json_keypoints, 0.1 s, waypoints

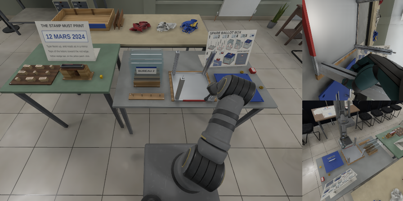R 571 -305 113, 3 -70 -72, 99 13 -8, 19, tips 17 23 104, 16 56 106, 3 54 105. Base. Head 0 56. Camera 11 159 819, 56 0 -83, 0 -100 0
{"arm": {"points": [567.1, -221.4, 199.1, 551.7, -307.7, 114.8, 590.5, -302.5, 111.6], "thumb": [17.0, 22.9, 103.9], "index": [16.4, 55.8, 105.9], "middle": [2.8, 53.9, 105.4]}, "base": [0.0, 0.0, 0.000], "head": [-0.001, 0.978]}

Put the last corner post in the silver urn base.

{"arm": {"points": [566.1, -223.4, 195.1, 556.4, -308.6, 110.1, 582.9, -305.1, 107.8], "thumb": [17.2, 22.4, 103.9], "index": [16.2, 55.9, 105.9], "middle": [2.7, 54.2, 105.4]}, "base": [-0.5, 0.9, 0.000], "head": [-0.013, 0.977]}
